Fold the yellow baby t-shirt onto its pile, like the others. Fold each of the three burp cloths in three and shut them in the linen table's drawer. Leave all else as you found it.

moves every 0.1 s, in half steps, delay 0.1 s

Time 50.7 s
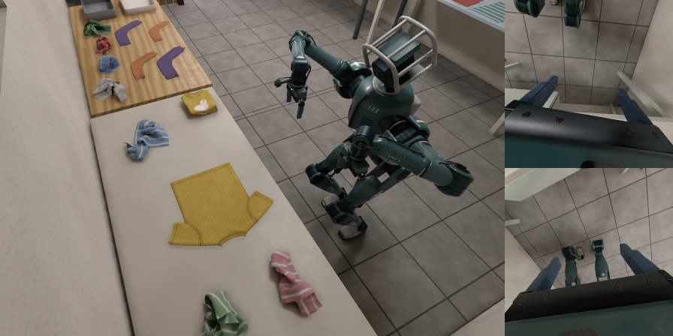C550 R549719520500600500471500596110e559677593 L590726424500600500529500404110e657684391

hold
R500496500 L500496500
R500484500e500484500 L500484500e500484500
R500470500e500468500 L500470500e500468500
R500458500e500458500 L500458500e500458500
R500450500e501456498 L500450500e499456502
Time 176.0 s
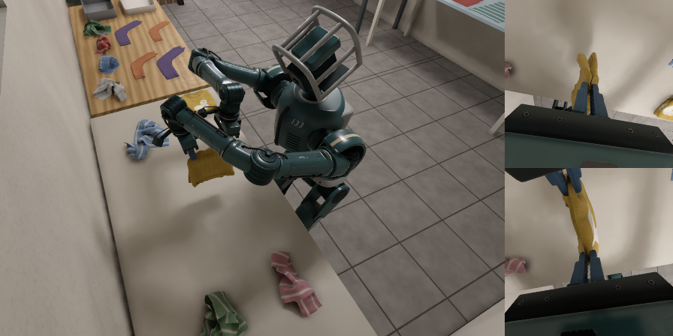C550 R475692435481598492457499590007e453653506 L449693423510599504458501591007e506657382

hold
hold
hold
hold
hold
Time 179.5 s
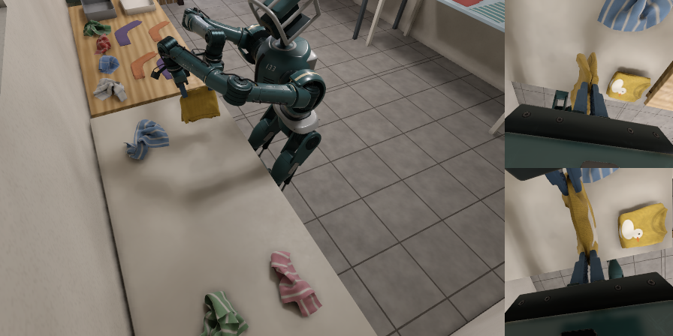C550 R456692523481598492458499591007e436653593 L431693511510599504458501591007e487657468

B491463499
B492463500
B492464500
B492466500
B492468499
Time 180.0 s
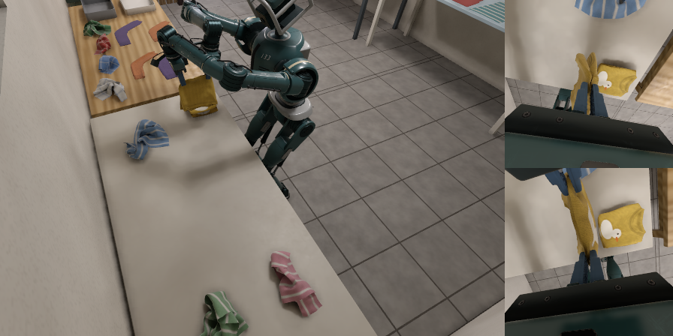C550 R452693544481598492458499591007e432653613 L426694532510599504459501591007e483657488

B493470499
B494471499
B494473500
B494475500
B495477500
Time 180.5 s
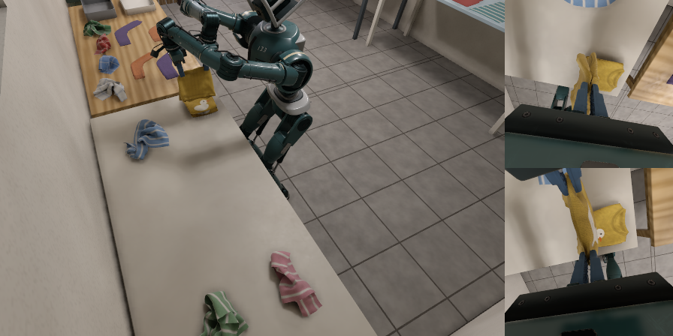C550 R449693560481598492459499591007e429653630 L423694548510599504459501591007e479657505

B495479500
B496482500
B496484499
B497486499
B497489500
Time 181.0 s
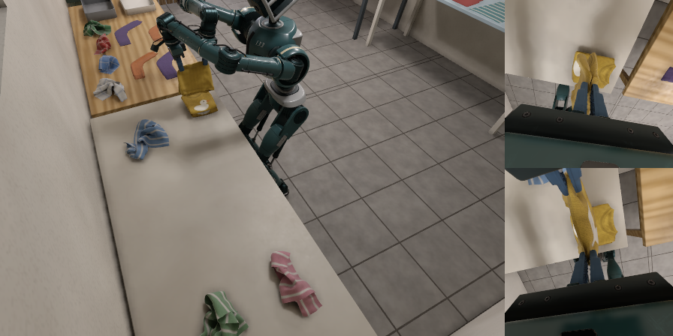C550 R447692570481598492459499591007e426653641 L421693558510599504459501591007e477657516

B498492500
B499494500
B499496500
hold
hold
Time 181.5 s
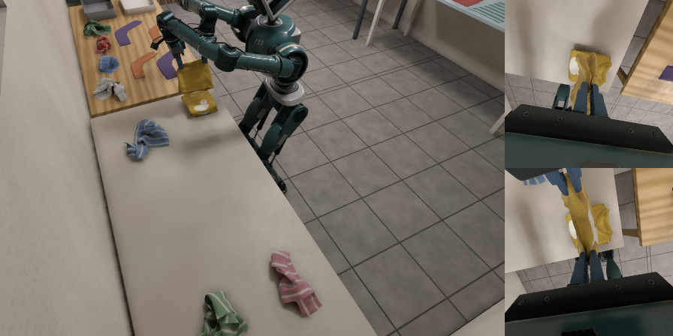C550 R446693574481598492459499591007e426653645 L420694562510599504459501591007e476657520

hold
hold
hold
hold
hold
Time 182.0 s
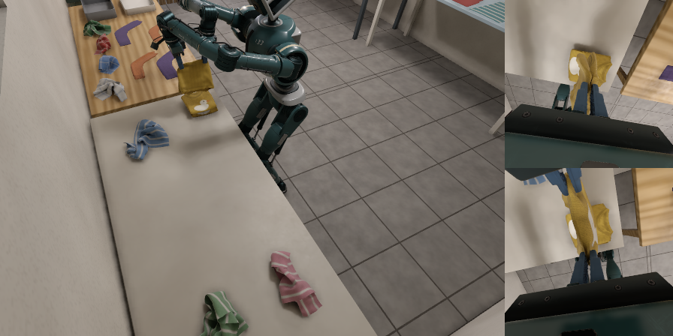C550 R446692574481598492459499591007e426653645 L420693562510599504459501591007e476657520

hold
hold
hold
hold
hold
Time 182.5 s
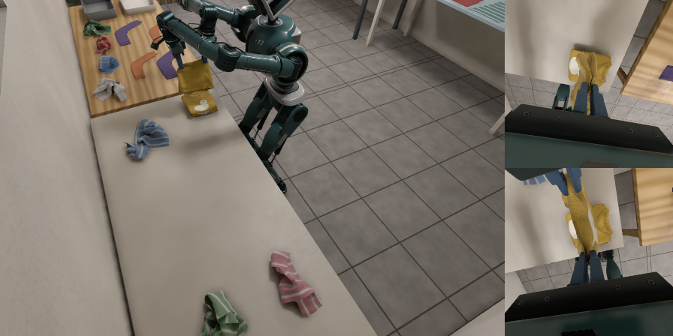C550 R446692574481598492459499591007e426653645 L420693562510599504459501591007e476657520

hold
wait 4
R499502504503500502500 L499502504503500502500
R496504509508498503500 L496504509508502503500
R495506511509498504500 L494506513511502505500
R494506515511498505500e507484500 L494506513511502505500
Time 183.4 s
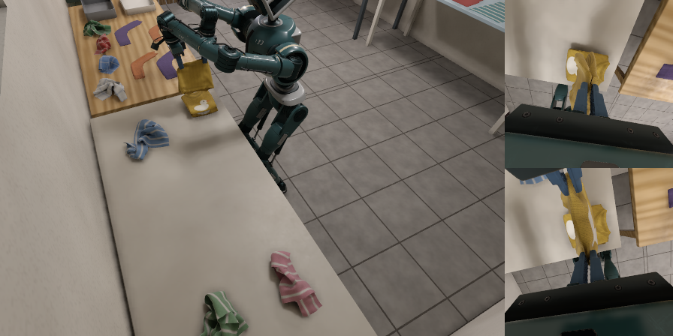C550 R446693575480598495458496591007e426653645 L420694563509599507459497591007e476657520

R494506515513498506500e512474501 L494506515514502505500
R493506517514496508500e513474499 L493506517515502506500
R493508517514496508500e511480498 L492508519515502506500
R493508520516498509500e510480497 L492510519515502506500
R492508521516498509500e511480495 L492510519517502507500
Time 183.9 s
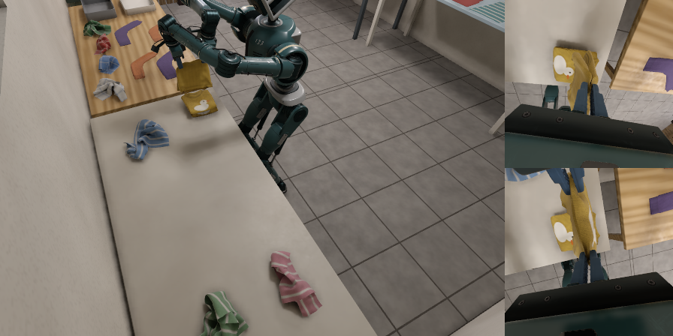C550 R444695579473596507457482588007e428647645 L418696568504598520461483591007e477661517

R492510521516496509500e512478496 L491508520519502508500
R492510521516496509500e517474497 L492508521519502508500
R491510520516496509500e521470495 L491508520519502508500
R491508520519498508500e519474491 L491510520517502507500
R492508521517498507500e517478490 L491508520517502507500
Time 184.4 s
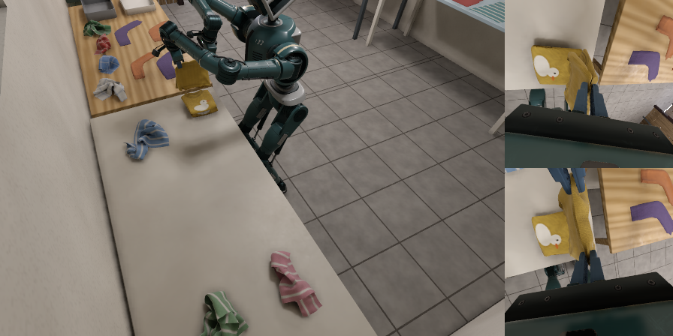C550 R441698585465592520457465583007e432641644 L416699573498593536465465587007e477666513

R493508520516496509500e514480490 L491510520517502507500
R493508520516496509500e514484490 L491508520517502507500
R493508517514498508500e514484490 L492508519516502509500
R493508517514498508500e514484490 L493508517514502508500
R494508515513498506500e514484490 L494506515514500505500
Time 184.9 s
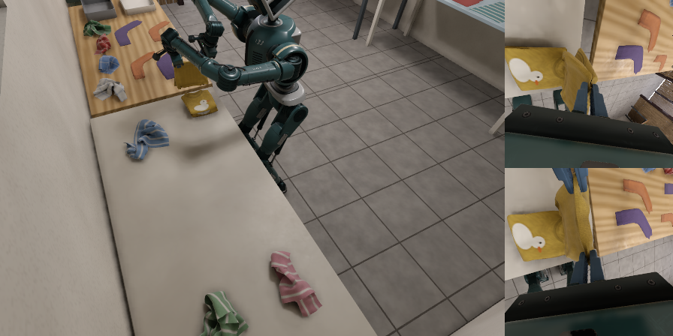C550 R439700590458585532458451576007e436636641 L413701578493586550469451581007e477672510

R494506515511498505500e516484492 L494506513514500505500
R495506514511498505500e516484492 L494506513511502505500
R496504509509498504500e514486490 L495504511509502504500
R498502506
R499500502502500501500
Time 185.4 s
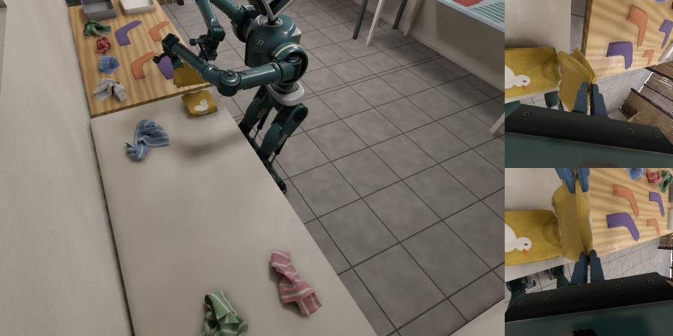C550 R438702594454579539459442570007e440632639 L412702582490581558472441576007e477677509

hold
R500500500
hold
hold
hold
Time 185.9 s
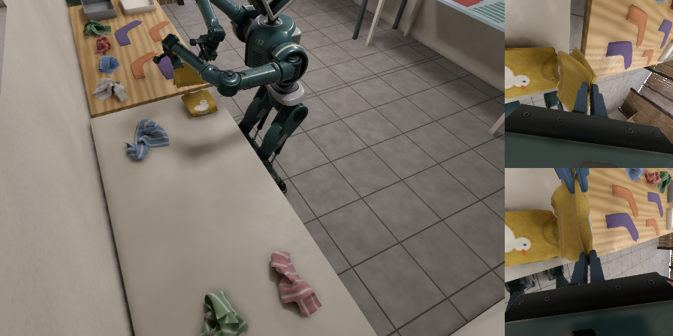C550 R438702594453579539459441570007e440631639 L412702582490581558472441576007e477677509

hold
hold
hold
hold
R499504504 L497506505
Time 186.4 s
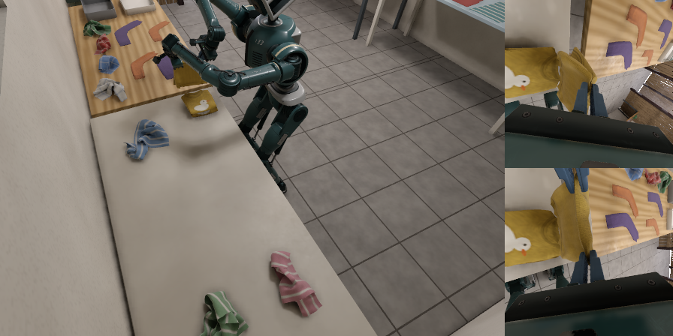C550 R438702594453579539459441570007e440632639 L412702582490581558472441576007e477677509

R496510509502500501500 L496510509502500501500
R495514511 L495514511
R496514509502500501500 L494514508502500501500
R496514509 L494516508502500501500
R497514508502500501500 L496516509
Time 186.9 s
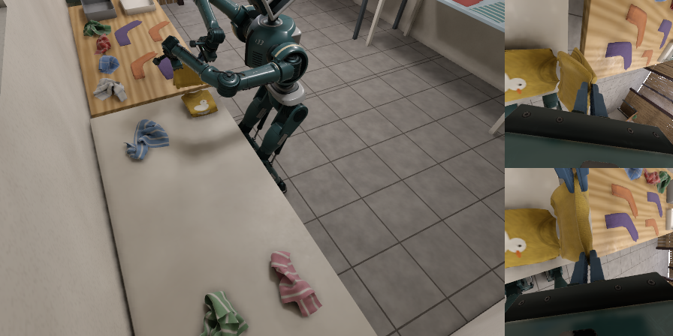C550 R437705596453578540460440569007e439632639 L411705584490580559472441575007e477679510

R497516508 L497516508502500501500
R498518506502500501500 L497518505503498502500
R499520504503500502500 L496520502
R499520502 L499520502502500501500
R500520500 L500520500503500502500
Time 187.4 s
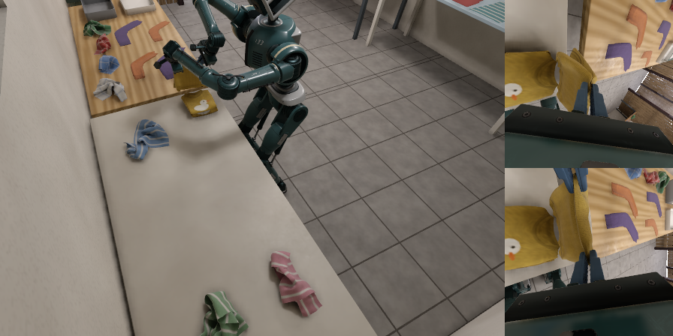C550 R436709598451577541461439568007e438634638 L410710585488579560472439574007e476682510

R501522498503500500500 L500522497
R505522493504498501500 L503522492503500502500
R505520489 L505518489
R508514486502500501500 L506514485e512508484
R510510483502500501500 L507510483503502500500e513500482
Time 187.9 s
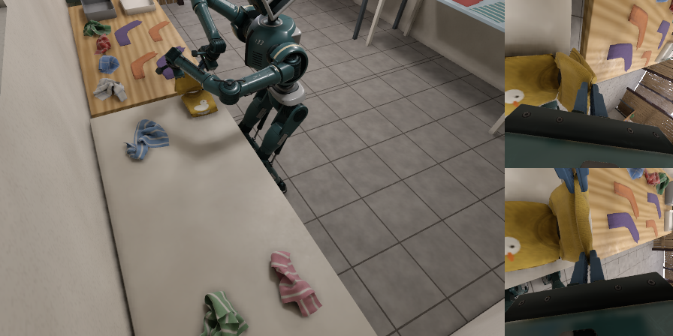C550 R437715596451576542460437567007e437637634 L411716584487577562473437573007e478687508

R511506478502498501500 L511506478e514506480
R513506475502498501500e514500470 L511504474502502501500e515508479
R514506473502498501500 L511506474502502501500
R513506475 L513508475
R512508476 L510510475502502501500
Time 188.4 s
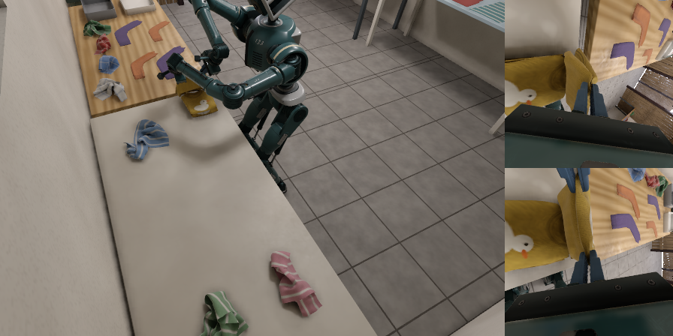C550 R440717590449575543461436566007e440638626 L414718578488576564475436572007e482688502

R512510476502498501500 L512510476
R512512476 L512510476
R512512476 L510510475
R512512476 L509512477502502501500
R512512476503498500500 L511514478
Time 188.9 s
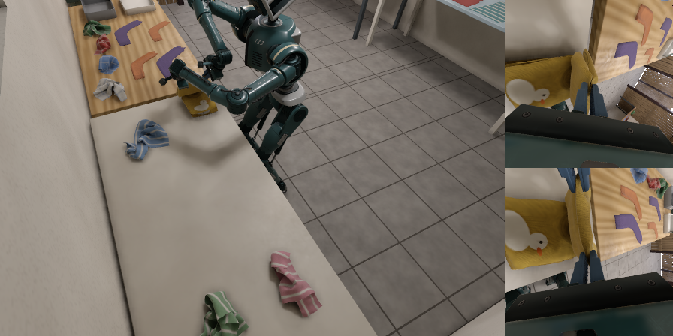C550 R443720583448574543460435565007e442641618 L417720571488576564476435572007e486691497

R512512479 L512514476
R512514479 L511512478
R511514478 L511512478502502501500
R509514480502498501500 L509514480
R509514480 L508516479
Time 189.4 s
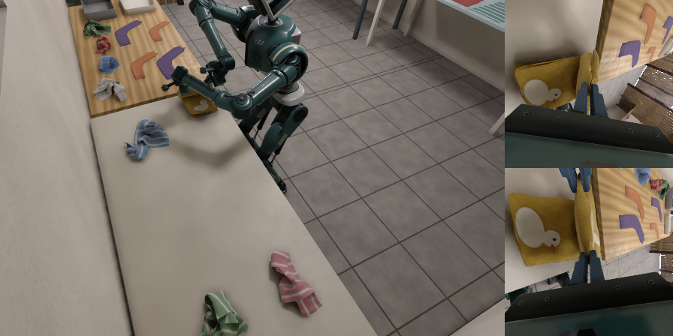C550 R445723577448574543460434563007e444645611 L420724565489575565477434572007e490694493

R511516481 L508516481e514500488
R510516483 L509516480503502500500
R510516483500498500500 L508514481
R508516481 L508516481
R508516481 L508514481
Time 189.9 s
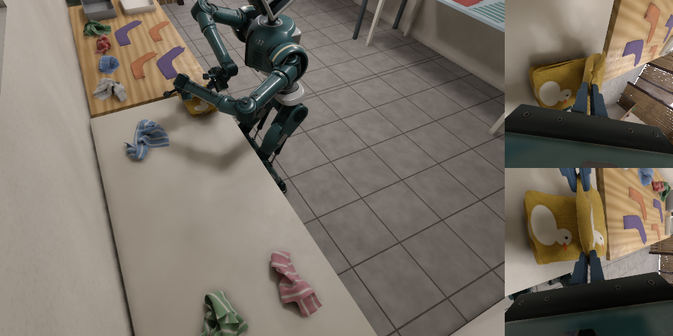C550 R448728572447573543459433562007e446648605 L422728560490574567477433571007e494696490

R510516483502498501500 L507516483
R509514484 L507516483
R508514486 L507514483502502501500
R508514486 L506512485
R508514486 L506514485
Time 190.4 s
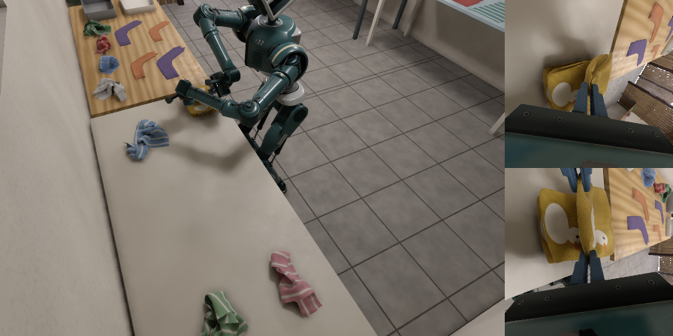C550 R450732568446572543459433562007e449652600 L424732555490574567478433571007e498698488

R508512486 L506512487
R506512487500498500500 L506512487
R506512487 L505512489499502502500
R505510489 L504512488
R505510489 L504510488
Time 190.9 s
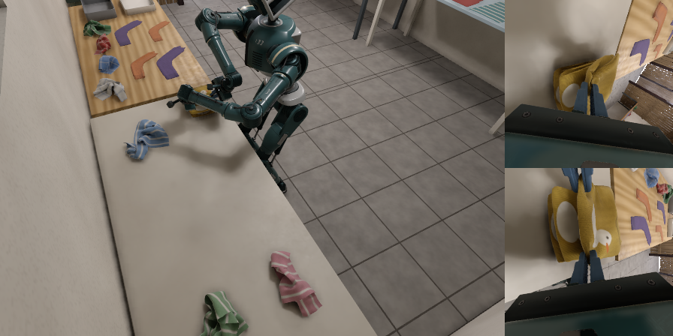C550 R452735564446572543459433561007e451655597 L426736552490574567479433571007e500700487

R506510492 L504508491
R506508492 L503508492
hold
R501502498
L500500500
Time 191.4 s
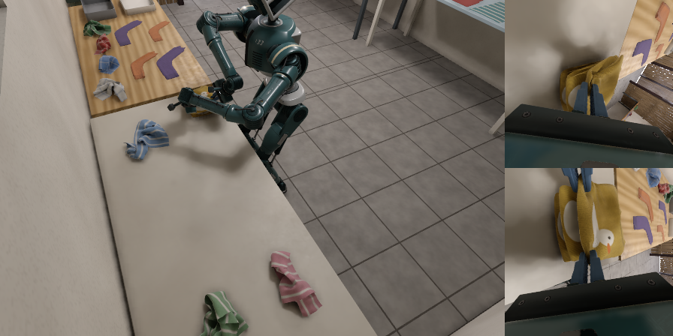C550 R453737562446572543459433561007e452658595 L427738550490574567479433571007e502701486

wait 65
R501502498 L501502498
R502504497 L502504497
R503506495e497512498 L503506495
R505508496e491520499 L503508495
R505508496e491520499 L503510495
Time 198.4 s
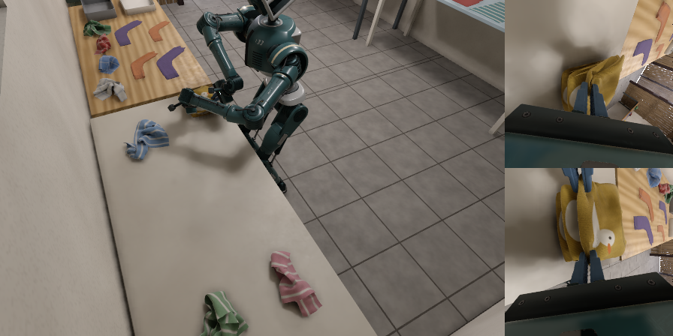C550 R453738562446572543459433561007e452659594 L427739549490574567479433571007e503701485

R503508495e494518498 L503510495
R503508495e496516499 L503506495
R504506498500498500520e496514499 L503504495500500500519
R504502498 L502502497
R502500497
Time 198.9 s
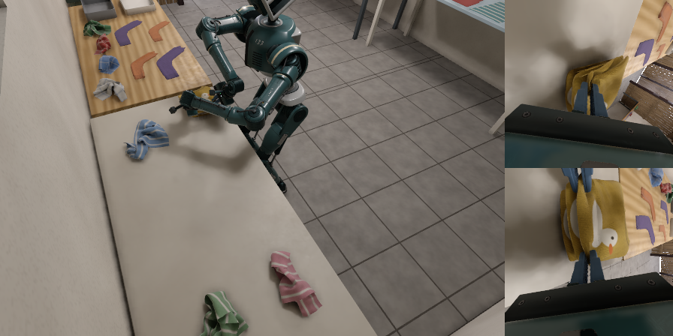C550 R454740561446572542458433561012e450664594 L428741548490574567479433571007e504702485

L501500498
R500500497500502500497
R501498498500502500490 L501498498
R501498498500500500490e496504502 L501498498
R501498498500500500509e494510501 L500498497
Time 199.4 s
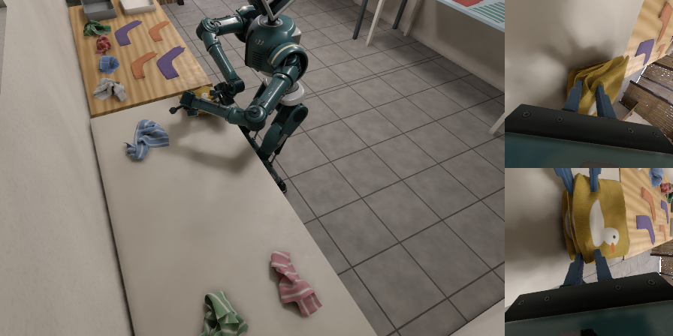C550 R454740560446572543459433561017e451664593 L429741548490574567479433571026e504702485

R500500497500500500500 L500498497
R500500497
R502498497 L502498497
R505492493497500498500 L505488486
R508488489495502494500 L507478476
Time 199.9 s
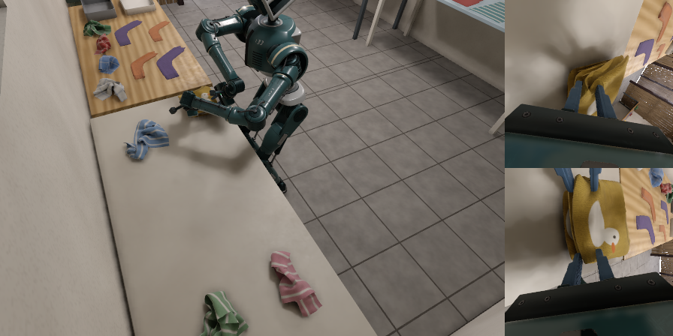C550 R455739559446572542458433561026e450666593 L429740547490574567479433571026e505702484

R510486485493502493500 L508474469
R510484483491502491500 L508474469500500497500e510480490
R509480484490502490500 L506472470498496496500
R508478486490504490500 L505474472493490495503
R507478490490504490500 L504476473489486495500
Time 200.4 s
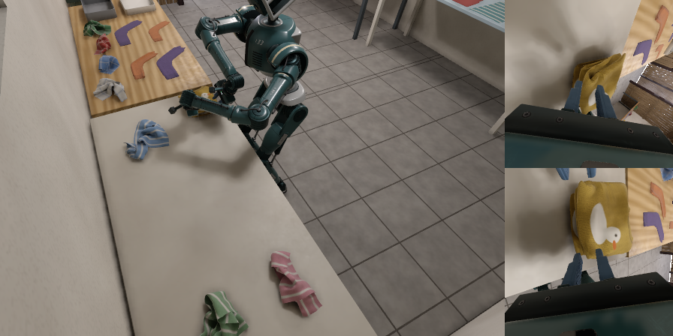C550 R457735555452579538455441567026e449663595 L430733539491574566478434571026e508698482

R503476495487504491503 L504474471487482494504
R498474499485504490500 L504474471489482492500
R498474499484504491504 L504472471489482492500
R500472500484504491500 L501474471487482491500
R499472502484504491500 L502474472487480491500
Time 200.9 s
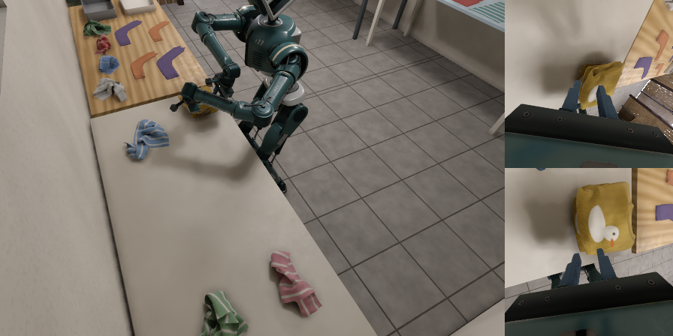C550 R458729554460587529453454575031e444659601 L431726531486582556462443573030e511692479

R497472500484504491500 L502474472486480492500
R497470500484504491503 L501474474486480492504
R494470501485506490500 L500478476487480491500
R494472501485506490500 L501480478487480491503
R494472501484504491500e490494517 L498482479487482494500e497472500
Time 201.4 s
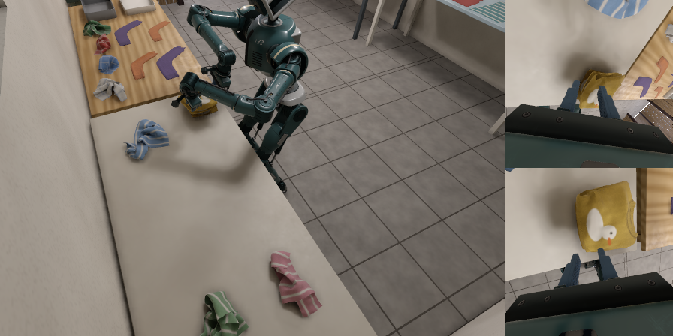C550 R457721554469594517453470583034e439655610 L432719524483589542445456571034e511685478

R494472501484504491503 L499482480487482494500
R493472503484504491500 L498486482489482492500
R492472504486504492500 L496488488489482492503
R493474503487504494500 L497492490489484492500
R493476503487504494503 L497492490489486495500
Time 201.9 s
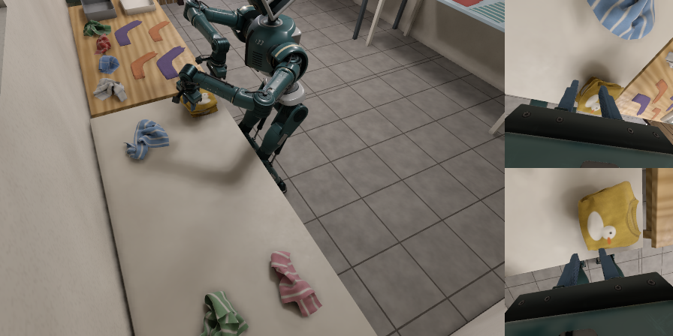C550 R456713555477597504454486588037e434654619 L431715519484594529430468564038e510679479

R492478504489502492500 L496494492489486495500
R492480504490502493500 L495496494492486494500
R492482504490502493500 L495498497493488495500
R493486503491502496500 L497500498493492495500
R496492502 L498500499
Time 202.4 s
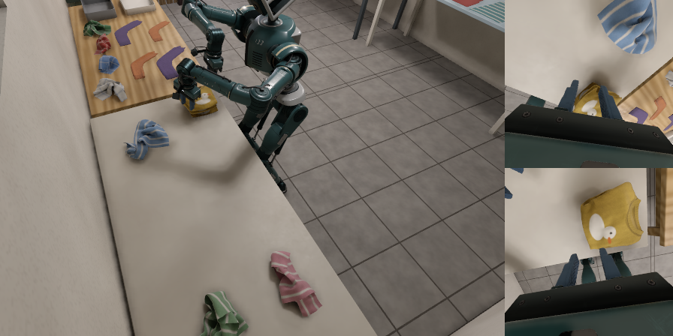C550 R454707556483598494456498590040e430653627 L430714517485597519421477557038e507676481

L498500499498498499500
hold
hold
hold
B500502500
B501506500
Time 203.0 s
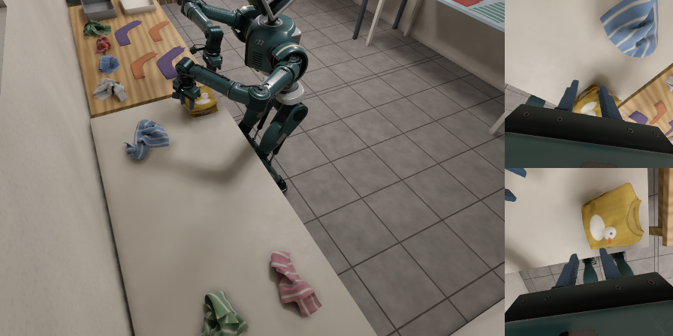C550 R453706556484598492457500590040e430653628 L430714517486598516419480556038e506675481

B502511500
B503515501
B504519501
B504523501
B505527501
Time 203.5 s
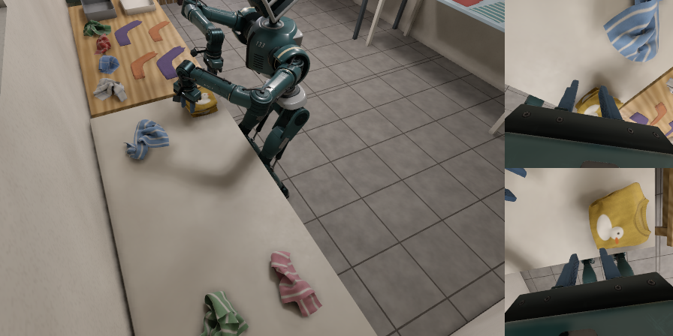C550 R455706550484598492456500590040e431653622 L431714511486598516419480555038e508675475

B505529501
B506532501
B506534501
B506536501
B507537501
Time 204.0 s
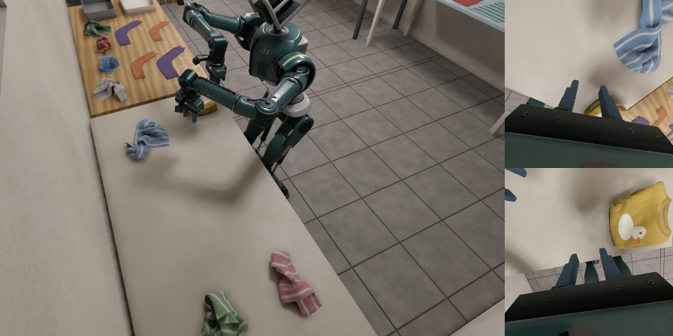C550 R459706533484598492456500590040e435653605 L436714494486598516419480555038e512675459

B507538501
L500500500 B507538501
B507537502
B507537502
B506536501
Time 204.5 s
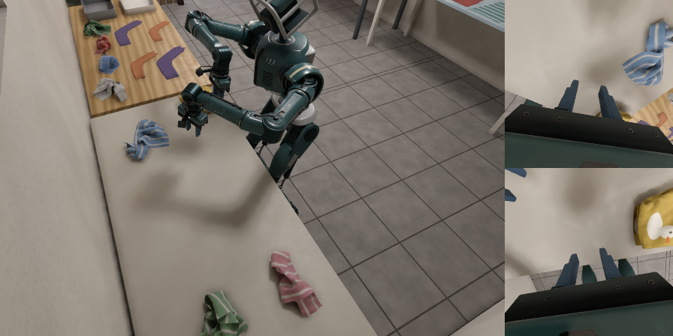C550 R464706513484598492456500590040e440653585 L442714474486598516419480555038e518675439

B506534501
B506531501
B505529501
B504526501
B504522501
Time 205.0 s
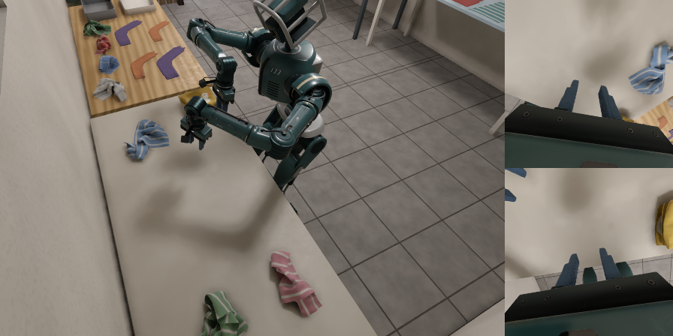C550 R469706495484598492455500589040e445653567 L446714456486598516419480554038e523675421

B504518500
B503514500
B502510500
B501506501
hold
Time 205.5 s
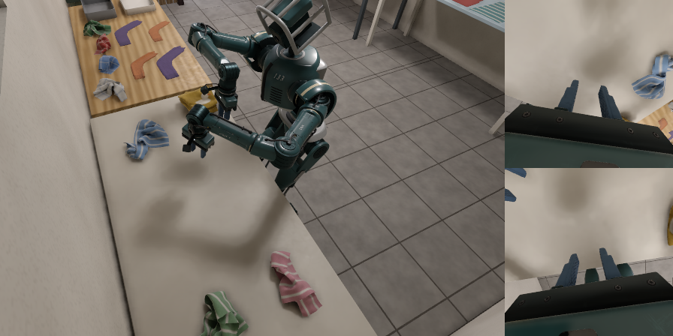C550 R472706485484598492455500589040e447653557 L449714446486598516419479554038e526675412

hold
hold
hold
hold
R484500506500496500500 L501498498501494498500
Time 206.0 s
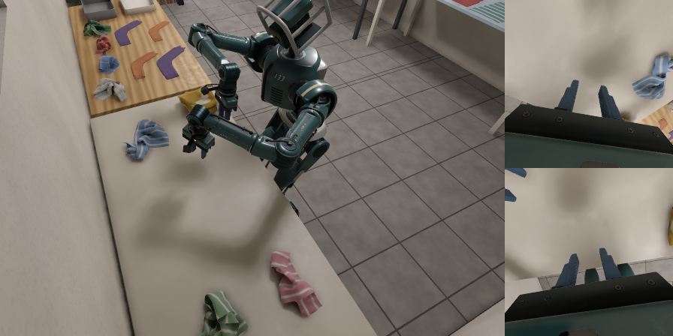C550 R472706485484598492455500589040e447653557 L449714446486598516418480554038e526675411

R465502515501494498500 L504496498504490498500
R455504519501492498500 L505494496504486498500
R452506520501490498500 L506496495505484496500
R446508521501490498500 L507494493506482495500
R442512520503490500497 L507494493506482495500
